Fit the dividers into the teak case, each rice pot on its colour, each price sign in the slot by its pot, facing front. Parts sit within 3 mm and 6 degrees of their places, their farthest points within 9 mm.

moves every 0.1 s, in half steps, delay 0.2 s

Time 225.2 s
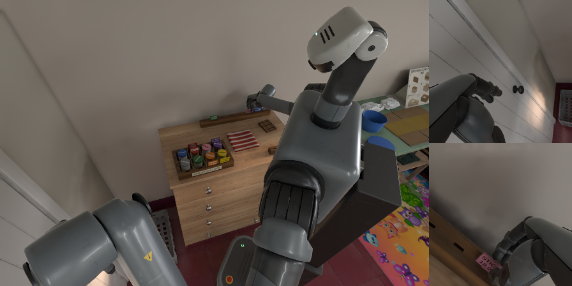C546 R563712538498600506464494593013t517532624i525561625m506562625r487540567e624651440 L436616287500600500589500455096t517513622i529394623m506393625r482393621e511632242

Rt500505500m500494500
Rt500505500i500496500m500494500
Rt500501499m500499499
Rt501507498i500494498m500498498r500500499
Rt501513495i499492497m500496497r500500497
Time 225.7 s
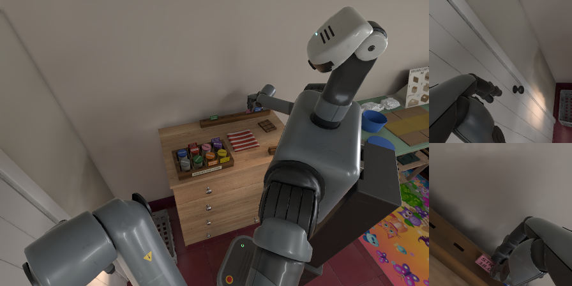C546 R562712538498600506464494593001t517537624i524554626m506554625r487540567e624651440 L436616287500600500589500455096t517513622i529394623m506393625r482393621e511632242

R500492500t502516494i499491496m500494497
R500480500i499491496r500500497
R501468498t502515495i499489496m500493497r500500497
R497460493r500500497
R481458479r500500497
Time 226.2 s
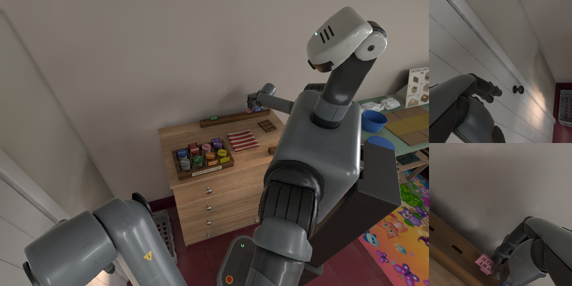C546 R562711538498600506464494593000t517538623i524553625m506554624r487540564e624650440 L436616287500600500589500455096t517513622i529394623m506393625r482393621e511632242

R464460461
R443470442t502516494i499490496m500494497r500500497
R429482427500498500500
R422490419e487520483
R422492419r500501499
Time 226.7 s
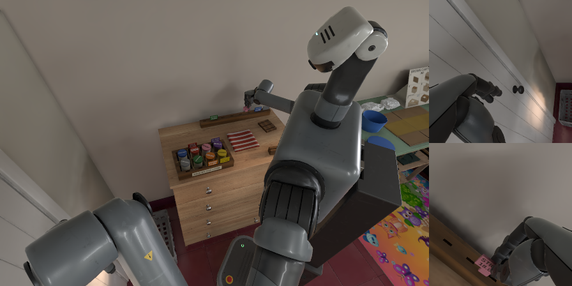C546 R553700528498600506464494593000t517538623i524553625m506553624r487540559e626650438 L436616287500600500589500455096t517513622i529394623m506393625r482393621e511632242

R422492419
R422494419499498502500
R422494419r500501499
R424494418498498499500
R422494417e459522495
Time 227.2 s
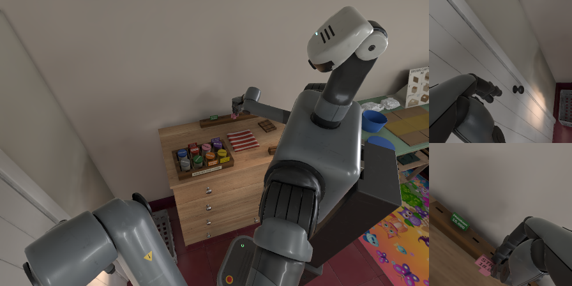C546 R533698506498600506463493592000t517538623i524553625m506553624r487541558e621657433 L436616287500600500589500455096t517513622i529394623m506393625r482393621e511632242

R421494418e455522497
R422494419500498500500e449524495
R422496419e446524493
R424494418
R424496418497498500500
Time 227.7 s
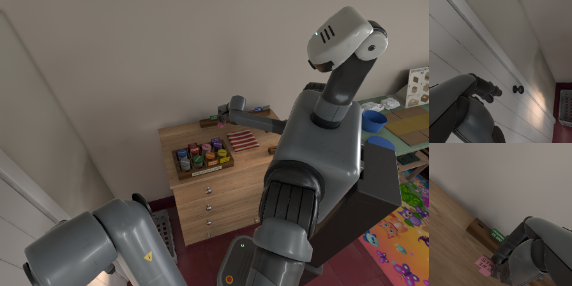C546 R512697484498600506461493592000t517538623i524553625m506553624r487542557e609664431 L436616287500600500589500455096t517513622i529394623m506393625r482393621e511632242

R427502423
R434512430500498500500
R450526447500498500500
R467536467
R486534485
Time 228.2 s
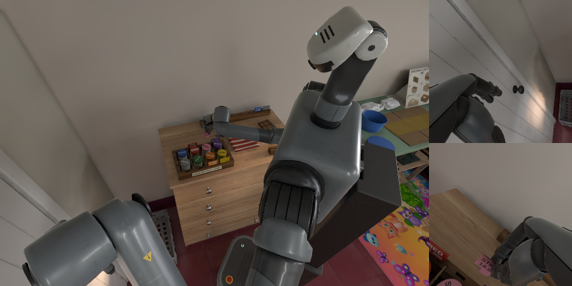C546 R493698463498600506460494592000t517538623i524553625m506553624r487542557e593669427 L436616287500600500589500455096t517513622i529394623m506393625r482393621e511632242

R498524496e503500502
R500512500
R502504501
hold
R500500500
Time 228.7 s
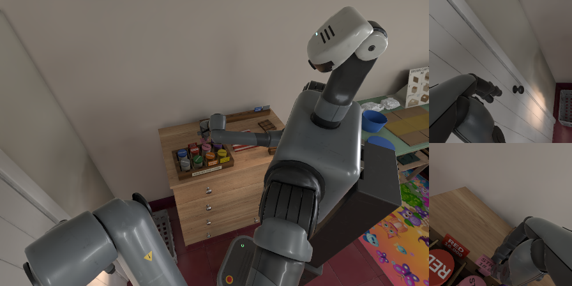C546 R490704460498600506460494591000t517538623i524553625m506553624r487542557e590670426 L436616287500600500589500455096t517513622i529394623m506393625r482393621e511632242

R500500500500502500500
R499504502500508500500
R499510502502516501500
R499510502
R500508500500504500500
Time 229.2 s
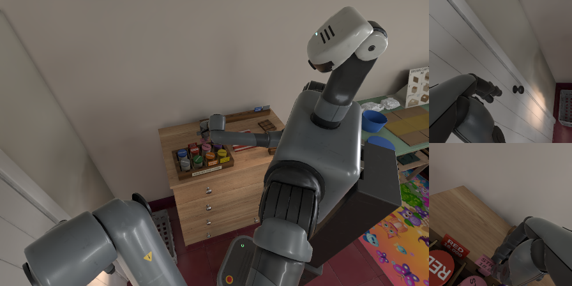C546 R490705460498600506464494593000t517538623i524553625m506553624r487542557e589670425 L436616287500600500589500455096t517513622i529394623m506393625r482393621e511632242

R500506500
R500506500
R500506500
R500506500
hold
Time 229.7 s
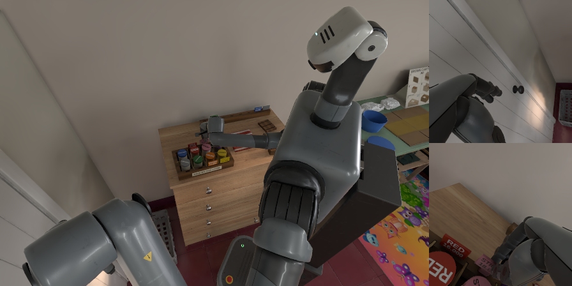C546 R490707460498600506467493594000t517538623i524553625m506553624r487542557e588671424 L436616287500600500589500455096t517513622i529394623m506393625r482393621e511632242

hold
Rt503516495m500495498r500501500
hold
R502500501
R500504503497502500500
R500508503496502499500
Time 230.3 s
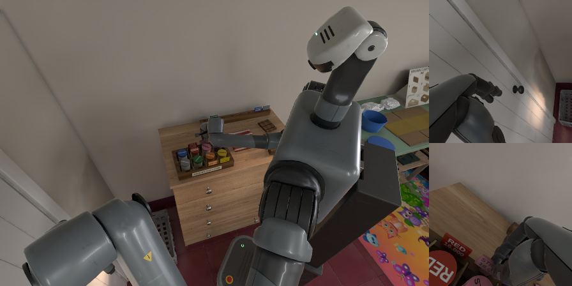C546 R489708460498600506467494594000t517538624i524553625m506554624r486543557e588671424 L436616287500600500589500455096t517513622i529394623m506393625r482393621e511632242

R499508502494502498500
R499506502
R499504502497500500500
hold
hold
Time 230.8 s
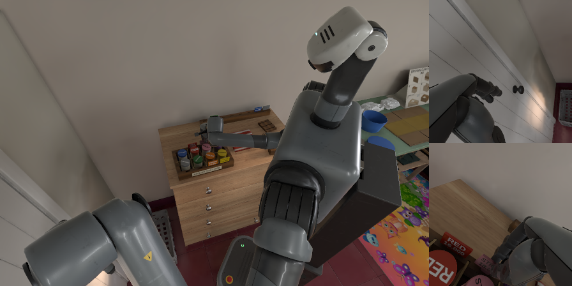C546 R490709461499600503469497595000t517538624i524553625m506554624r486543557e587671424 L436616287500600500589500455096t517513622i529394623m506393625r482393621e511632242

hold
Rt499495500i500503501m500503500
Rt500497499
Ri500503501m500503500
Rt499496499i500503501m500503500
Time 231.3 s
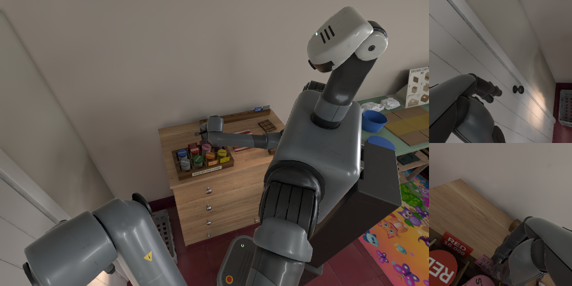C546 R489710461498600502469498595000t517537624i524553625m506554624r486543557e587671424 L436616287500600500589500455096t517513622i529394623m506393625r482393621e511632242

Rt499497500i500503500m500503499
Rt499498501i500503501m500504500
Rt500500501i500503501m500504501
Rt500501501i500503501
Rt500502500i500503500m500502500
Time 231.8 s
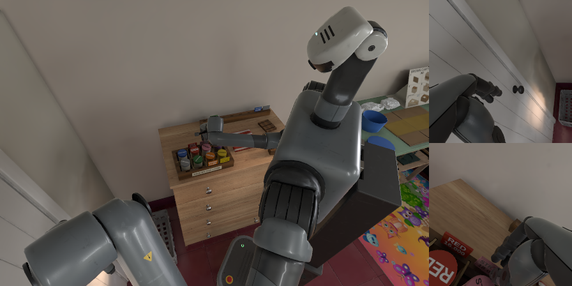C546 R489709461498600502469497595009t516533623i524556627m506559624r486543557e587671424 L436616287500600500589500455096t517513622i529394623m506393625r482393621e511632242

Rt500501500i500503501
hold
Ri500503501
R500498500t501499500i500499498m500498500r500498507
R500490500t501498500i500500497m500499500
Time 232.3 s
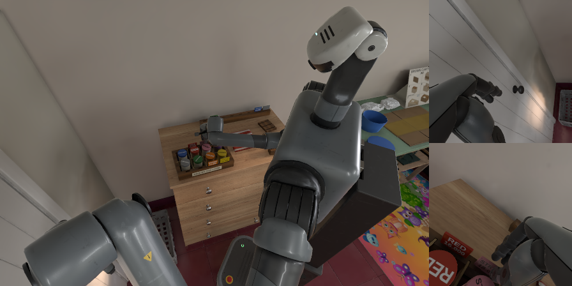C546 R489710461498600502469497595012t516534624i525561628m506562624r486543557e587671424 L436616287500600500589500455096t517513622i529394623m506393625r482393621e511632242

R502478501
R510466507r500499505
R521460515i500501500
R544464534501498498500
R566476552e556488518
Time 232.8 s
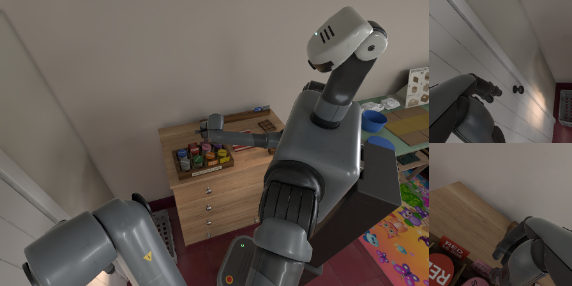C546 R490705461498600502469497595013t517532624i525562625m506561624r487541564e588671424 L436616287500600500589500455096t517513622i529394623m506393625r482393621e511632242

R579488565e570484519
R584498568e575480512
R587502568500498500500
R587500568502498501500
R587500568
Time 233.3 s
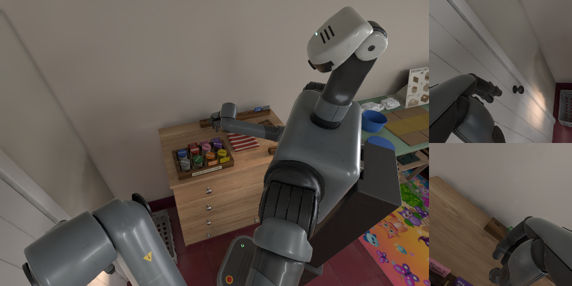C546 R507700475499600502468497595013t517532624i525562625m506561624r487540567e602667428 L436616287500600500589500455096t517513622i529394623m506393625r482393621e511632242

R589502569
R587502570501498498500e561468504
R587502570e558466505
R587502570503500500500e552466503
R587502568502500501500
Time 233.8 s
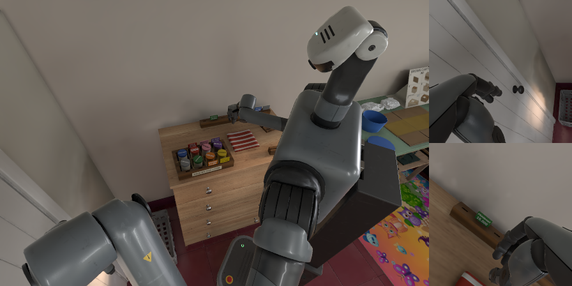C546 R528700492498600503466497594013t517532624i525562625m506561624r487540567e620660428 L436616287500600500589500455096t517513622i529394623m506393625r482393621e511632242

R587500568502498501500
R587500568
R586500569
R587502570503500500500
R587502570503498500500
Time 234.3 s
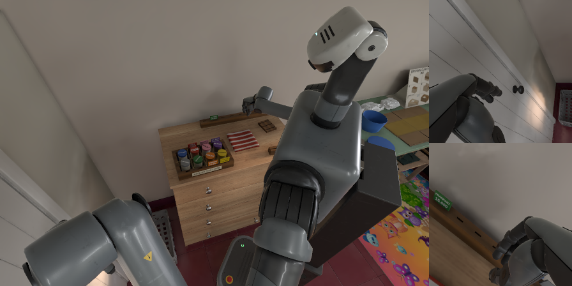C546 R554700512498600504465496593013t517532624i525562625m506561624r487540567e632651429 L436616287500600500589500455096t517513622i529394623m506393625r482393621e511632242

R587502568e523460519
R587500568
R587502568
R582504564503498500500
R576506559
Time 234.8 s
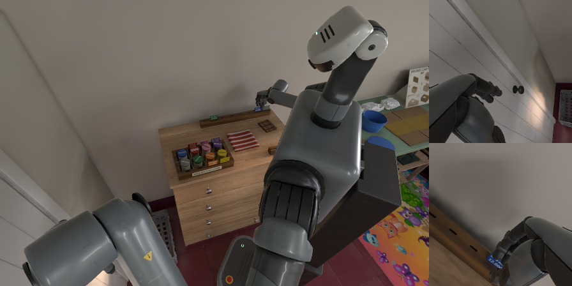C546 R575701529498600505463495593013t517532624i525562625m506561624r487540567e639641433 L436616287500600500589500455096t517513622i529394623m506393625r482393621e511632242

R561512549
R544518534
R524522518
R510518507
R502510501
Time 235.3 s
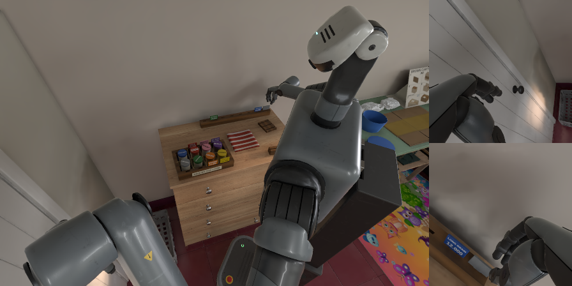C546 R595703545498600506463494593013t517532624i525562625m506561624r487540567e639635440 L436616287500600500589500455096t517513622i529394623m506393625r482393621e511632242

R498504499
hold
hold
R485510504500498500500t500497500i500502500m500503500
R471518509t500494500i501506500m500506500
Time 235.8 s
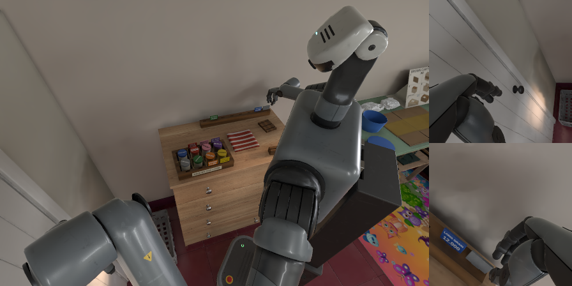C546 R596706546498600506463494593013t517532624i525562625m506561624r487540567e638636440 L436616287500600500589500455096t517513622i529394623m506393625r482393621e511632242

R475522507500498500500
R492526501
R500522500i500501500
R501516498
hold
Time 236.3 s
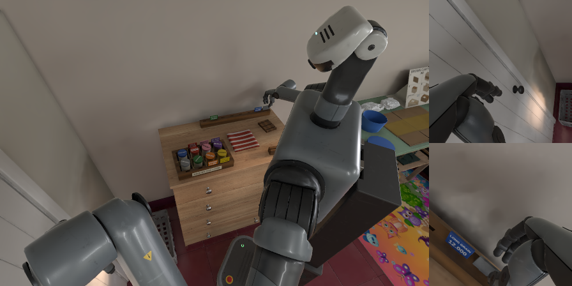C546 R592710547498600506461494592024t517527624i525568625m506567624r487540567e634639442 L436616287500600500589500455096t517513622i529394623m506393625r482393621e511632242

hold
hold
hold
R500502500t500506500i499494500m500495500
R502504501
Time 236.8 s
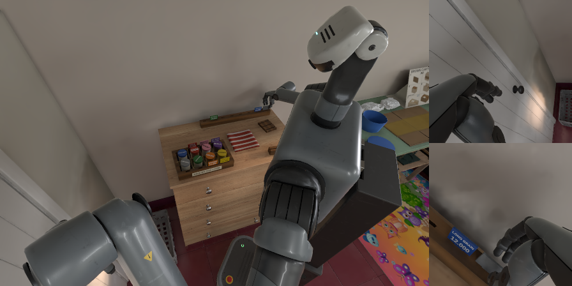C546 R592713547498600506461494592025t517526624i525568625m506567624r487540567e633640442 L436616287500600500589500455096t517513622i529394623m506393625r482393621e511632242

Ri499494500
R500500500t500505500i499494500m500495500
Rt500504500i499494500m500495500
Rt500504500i499493500m500495500
Rt500505500i499493499m500495500
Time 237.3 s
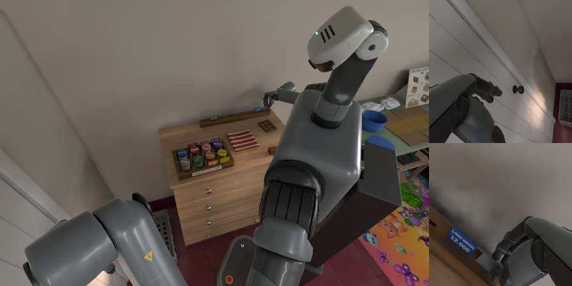C546 R592713547498600506461494592011t517533624i525560625m506561625r487540567e633640442 L436616287500600500589500455096t517513622i529394623m506393625r482393621e511632242

Rt500505500m500495500
Rt500501500i500498499m500495500
Rt500503499i500497499m500499500
Rt501509497i500494498m500498498r500501498
R500492500t502516494i499492497m500496497r500500497
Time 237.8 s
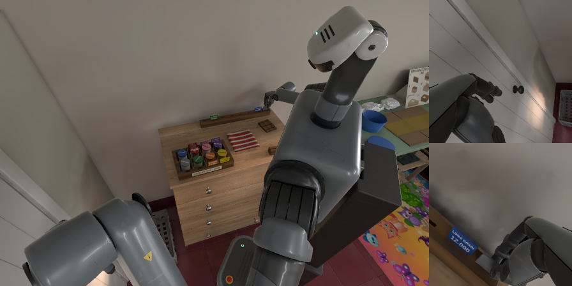C546 R592713547498600506461494592002t517536624i524554625m506554625r487540567e633640442 L436616287500600500589500455096t517513622i529394623m506393625r482393621e511632242

R500480500t502517494i499491497m500494497
R500466500i499490496m500494497r500500497
R498458496500498500500r500500497
R491450486500492500500r500500497
R478448476500484500500r500500497
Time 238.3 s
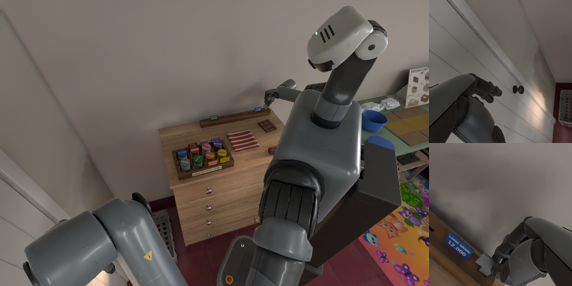C546 R592708547498600506461494592000t516538623i524554625m506554624r487540563e634638442 L436616287500600500589500455096t517513622i529394623m506393625r482393621e511632242

R464458461500474500500
R455472450499466502500r500501497
R450484447499462502500e523462499
R447492444500460500500
R445498443500460500500r500501499
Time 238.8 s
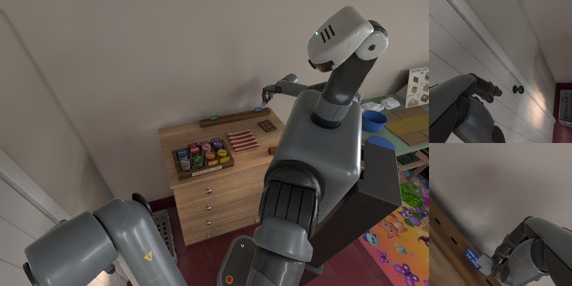C546 R584697538497600506443494582000t516538623i524553625m506554624r487541559e641631440 L436616287500600500589500455096t517513622i529394623m506393625r482393621e511632242

R445498443499462502500
R447498444499462502500
R448498443500460500500
R448500443500460500500
R447498444497460500500
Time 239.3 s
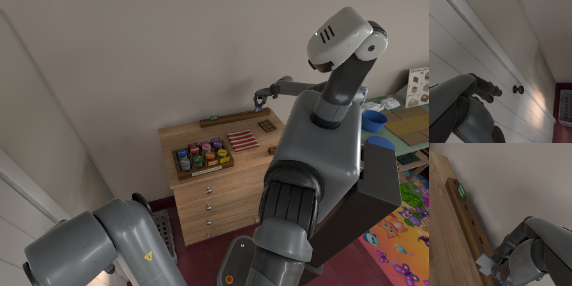C546 R571697524495600504419493559000t516538623i524553625m506554624r487542557e644624441 L436616287500600500589500455096t517513622i529394623m506393625r482393621e511632242

R447498444497462500500
R447498444500462500500
R447500444500462500500
R445498443499462502500
R446498441499460502500e482500522
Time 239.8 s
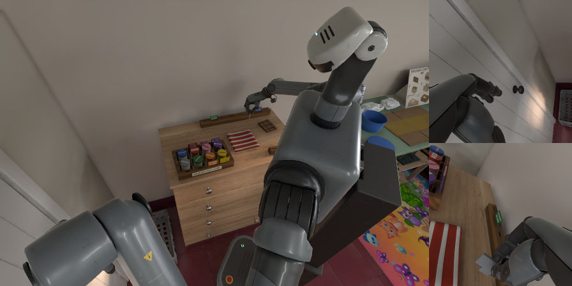C546 R555697507494600502403494523000t516538623i524553625m506554624r487542557e643623443 L436616287500600500589500455096t517513622i529394623m506393625r482393621e511632242

R447498444500460500500
R447498444500462500500
R447498444497462500500
R447498444497462500500
R448498443500462500500
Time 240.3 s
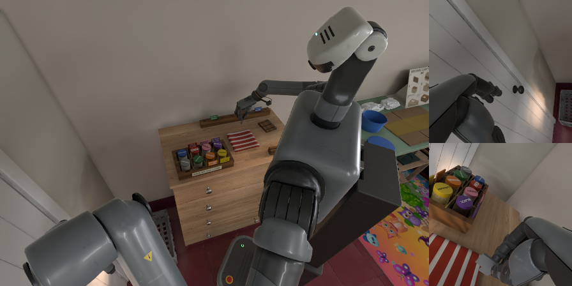C546 R540696492494600500401494487000t516538623i524553625m506554624r487542557e637623449 L436616287500600500589500455096t517513622i529394623m506393625r482393621e511632242

R448500443500462500500
R447498444500460500500
R447498444499460502500
R447498444499462502500
R446498441500462500500
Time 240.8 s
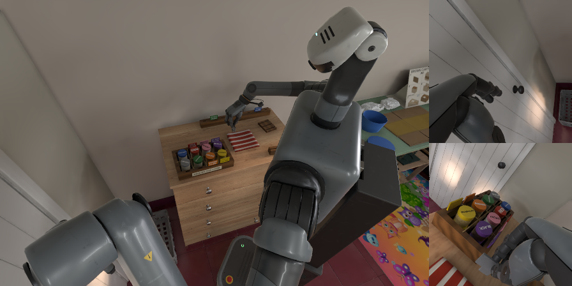C546 R526696477495600498412494452000t516538623i524553625m506554624r487542557e628627456 L436616287500600500589500455096t517513622i529394623m506393625r482393621e511632242

R446498441500462500500
R447498444499462502500
R447498444499462502500
R445498443500462500500
R446498441500462500500
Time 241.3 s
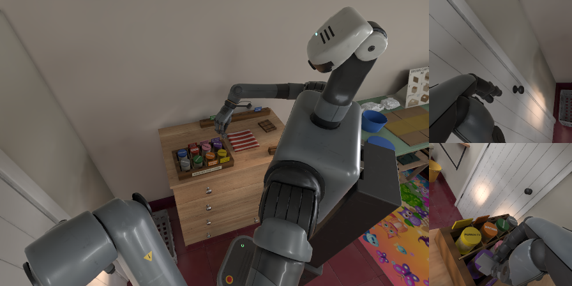C546 R512696461496600495435494424000t516538623i524553625m506554624r487542557e613633462 L436616287500600500589500455096t517513622i529394623m506393625r482393621e511632242

R448498443500462500500
R448498443500462500500
R445498443500460500500
R447498444499460502500
R448498443499462502500
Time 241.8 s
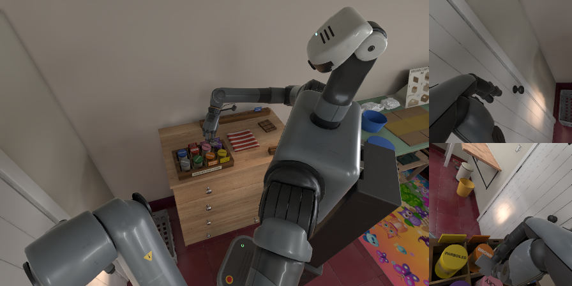C546 R498696446498600494466494406000t516538623i524553625m506554624r487542557e593640464 L436616287500600500589500455096t517513622i529394623m506393625r482393621e511632242

R448498443500462500500
R447498444500462500500
R445498443502462501500
R446500441502462501500
R448502443500462500500
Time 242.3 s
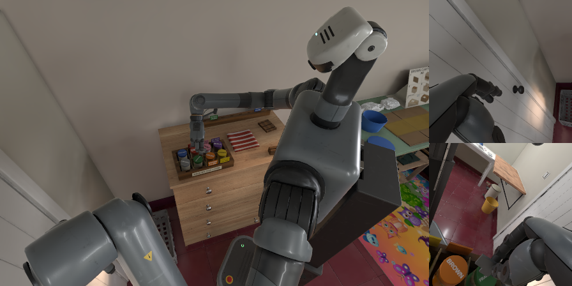C546 R483696430500600493502493400000t516538623i524553625m506554624r487542557e569643460 L436616287500600500589500455096t517513622i529394623m506393625r482393621e511632242

R451508445500464500500
R456516451500468500500
R466528461499474502500t504515494i499490496r500501499
R477536474499482502500
R488532486502492501500
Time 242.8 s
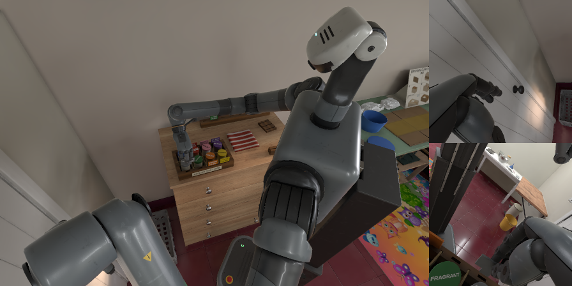C546 R471697417502600494531493405000t516538623i524553625m506554624r487542557e545642450 L436616287500600500589500455096t517513622i529394623m506393625r482393621e511632242

R495522496502498501500
R500512500
hold
R502500501
hold
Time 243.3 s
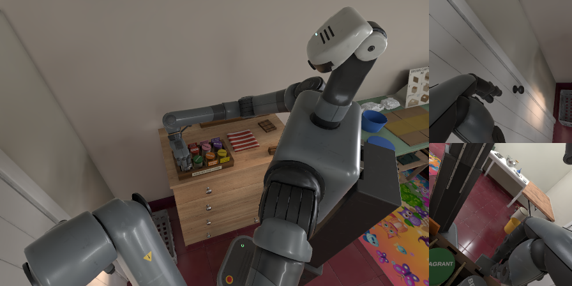C546 R468704413502600494539494408000t517538623i524553625m506554624r486543556e539642444 L436616287500600500589500455096t517513622i529394623m506393625r482393621e511632242

R500500500501502498500
R498506499503508490500
R497510498506514482500
R498510499505512486500
R498508499
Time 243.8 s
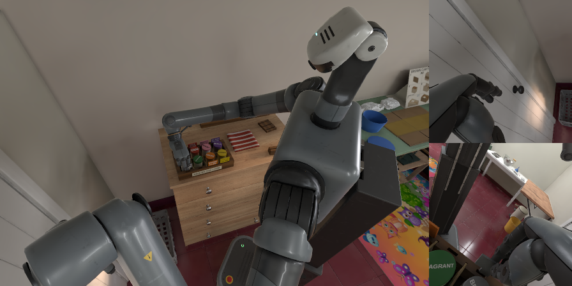C546 R468705414507600495535493407000t517538623i524553625m506554624r486543556e538642443 L436616287500600500589500455096t517513622i529394623m506393625r482393621e511632242

R500506500
R502504501
R502506501
R500506500
R500504500t502515495m500495498
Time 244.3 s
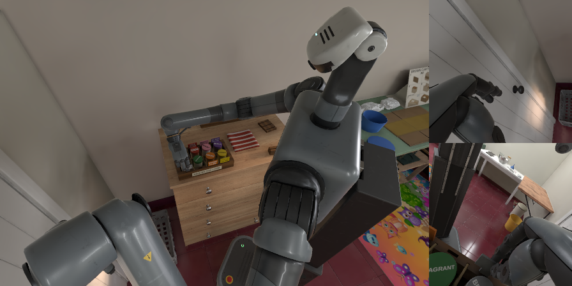C546 R467707413511599497532493405000t517538623i524553625m506554624r486543556e536642441 L436616287500600500589500455096t517513622i529394623m506393625r482393621e511632242

hold
hold
hold
hold
hold
R501504498502500501500
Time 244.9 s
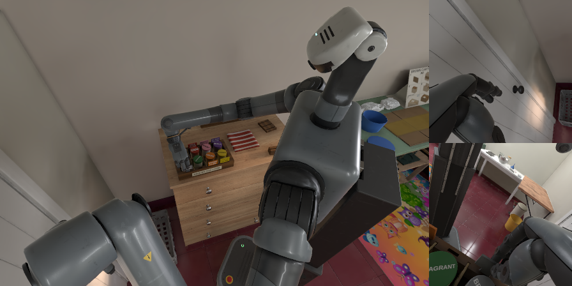C546 R468708413511599497532493405000t516538623i524553625m506554624r486543556e536642441 L436616287500600500589500455096t517513622i529394623m506393625r482393621e511632242

R501506496505502504500
R501508496506502505500
R501508498505500504500
hold
hold
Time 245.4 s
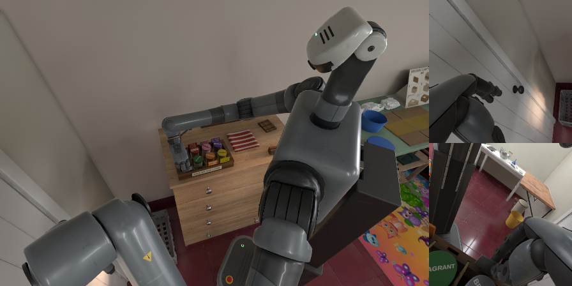C546 R468709413509600500531497405000t516538623i524553625m506554624r486543556e537643441 L436616287500600500589500455096t517513622i529394623m506393625r482393621e511632242

hold
Rt499495500i500503501m500503500
hold
Rt499496499m500503500
Rt500497500i500503501m500503500
Rt500499500i500503501m500503500
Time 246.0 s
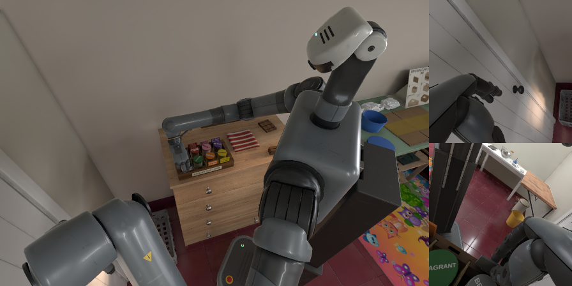C546 R468710413508600500531498405004t516535623i524555625m506556624r486543556e537643441 L436616287500600500589500455096t517513622i529394623m506393625r482393621e511632242

Rt500501500i500503500m500504500
R500500500t500503500i500503500
Ri500503500
Rt500501500i500503500m500502500
Ri500503500
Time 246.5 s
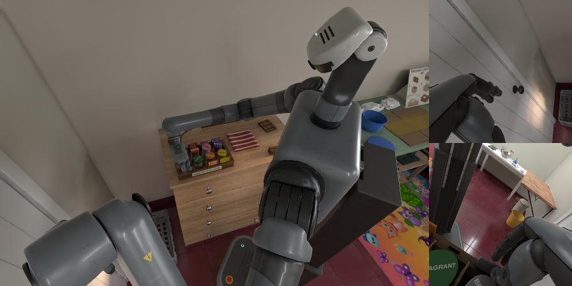C546 R468710413508600500531498405009t516535623i525559626m506561624r486543556e537643441 L436616287500600500589500455096t517513622i529394623m506393625r482393621e511632242

Ri500503500
Rt500499501i500503500
R500498500t501496501i500499499m500499501r500498508
R500490500
R502480501m500499500
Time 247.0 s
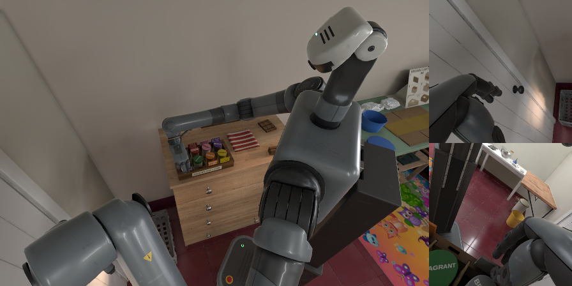C546 R468710413508600500531498405012t516535623i525564626m506563624r486543556e537643441 L436616287500600500589500455096t517513622i529394623m506393625r482393621e511632242

R504470505500504500500i500500499r500499505e510490520
R505466514501512498500
R510470524500520500500
R514478535500526500500
R517486542499532502500
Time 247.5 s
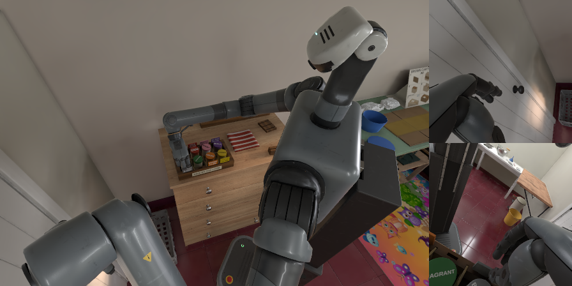C546 R468703415509600501526498403014t517532624i525562624m506561624r487540567e539641445 L436616287500600500589500455096t517513622i529394623m506393625r482393621e511632242

R517490544499536502500
R518496547497538500500
R516496546499538502500
R517498544500538500500
R519500546500538500500
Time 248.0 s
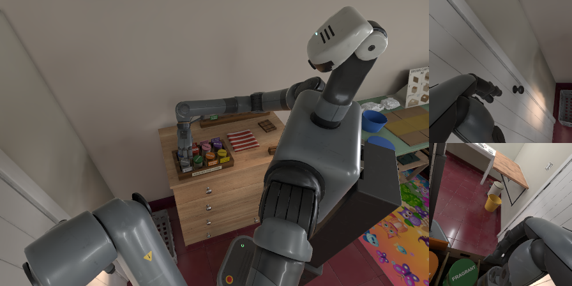C546 R473700426507600497494497400014t517532624i525562624m506561624r487540567e552643454 L436616287500600500589500455096t517513622i529394623m506393625r482393621e511632242

R519502546499538502500
R519502546499538502500
R518500547500538500500
R516500546500538500500
R517502544500538503500
